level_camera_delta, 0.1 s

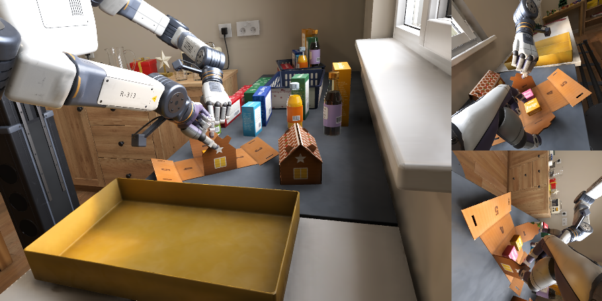R -62 287 761, 61 76 23, -35 0 93, 0, tips 15 33 123, 18 44 123, 7 45 63, -10 43 56, -22 42 51. L -79 296 897, -20 97 -15, -31 8 95, 51, tips 15 -2 124, 15 -91 126, 6 -44 74, -10 -40 66, -22 -39 59. Base. Camera 369, -3 38 93, 100 9 0

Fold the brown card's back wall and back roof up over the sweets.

R500504499500500501500t503516495i502488494m500500500r500499500l500500500 L524505512502500494499t500500500i500500500m500500500l500500500 B500500500
